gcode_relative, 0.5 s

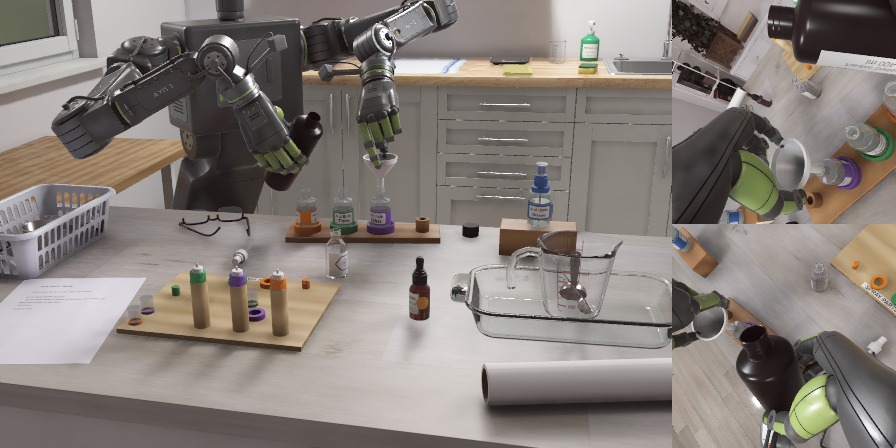R 467 -83 175, -38 70 -60, 76 -13 -63, 48, tips 15 16 124, 22 79 125, 4 80 125, -13 77 122, -28 76 109. L 558 46 155, 19 15 -97, -70 71 -3, 36, tips 15 -12 124, 15 -82 125, 6 -45 62, -10 -43 56, -22 -42 51. Base. Camera 1732 -747 512, -81 48 -32, 52 86 -3

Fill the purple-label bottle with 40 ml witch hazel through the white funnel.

T1 G91 G1 X0.0 Y0.0 Z0.0 A0.0 B0.0 C0.0 S33.7
T2 G91 G1 X0.0 Y0.4 Z-12.4 A0.0 B0.0 C0.0 S21.1
